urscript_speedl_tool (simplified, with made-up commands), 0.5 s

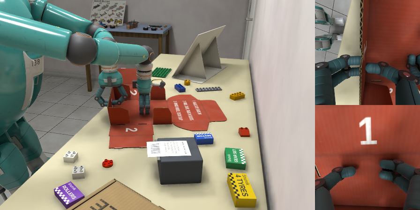R -50 494 1073, -2 100 6, 7 6 -100, 43, tips 0 -31 129, 12 30 130, -12 30 131. L -170 460 1032, 3 100 0, 100 -3 7, 3, tips 0 5 123, 12 -15 127, -12 -15 127. Base. Camera 498, 0 40 92, 100 -1 0

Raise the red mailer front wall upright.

right: speedl(in_tool([0.000, 0.001, -0.025, 0.00, 0.00, 0.00]), a=5)
right: rq_move(138)
right: set_thumb([0.000, -0.010, 0.009])
right: set_index([0.000, 0.024, 0.013])
right: set_middle([0.000, 0.022, 0.014])
left: speedl(in_tool([0.000, 0.000, 0.000, 0.00, 0.00, 0.00]), a=5)
left: rq_move(255)
left: set_thumb([0.000, -0.009, -0.001])
left: set_index([0.000, 0.011, -0.002])
left: set_middle([0.000, 0.011, -0.002])
set_base([0.000, 0.000, 0.000])
